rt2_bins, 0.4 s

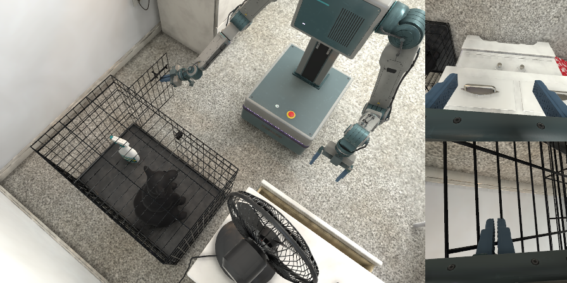R 449 -654 280, 47 -76 -46, 84 54 -2, 4. L 510 305 567, 44 0 -90, 0 100 0, 110. Camera 1099 132 1742, -32 -21 -92, -60 80 3

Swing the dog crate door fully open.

0 116 153 130 128 127 112 255 128 128 128 128 128 128 0
